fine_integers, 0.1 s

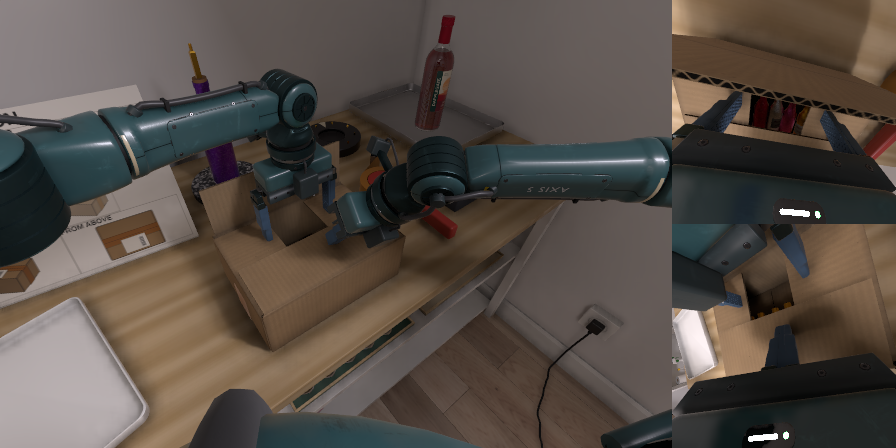R 458 -114 860, 42 45 -79, 31 -89 -34, 0. L 524 -67 852, 1 1 -100, 35 -94 0, 110. Base. Head -15 44. Camera 107 -21 1236, 70 -19 -69, -26 -97 0
45795,-11390,85990,-26162,-3058,-6874,0,52433,-6705,85167,-30884,-5584,-182,10998,0,0,0,-2624,7667

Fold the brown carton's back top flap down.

45960,-11445,85390,-26245,-3039,-6772,0,52329,-6780,84958,-30845,-5580,-54,11000,3,1,1,-2620,7666
